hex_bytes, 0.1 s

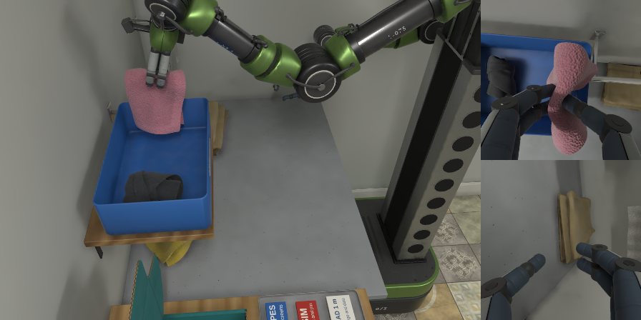R 124 828 1238, -81 57 -13, -58 -82 3, 40, tips 0 -29 146, 12 28 147, -12 28 147. L -204 487 793, -31 95 -1, -4 0 100, 5, tips 0 9 141, 12 -13 146, -12 -13 145. Base. Camera 1001, -2 68 73, 100 3 0

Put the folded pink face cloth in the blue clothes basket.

800800800800800800AFA8008008008008008008008008007CC8008A17FE7D5805FFF800800800800800800800800800800800800
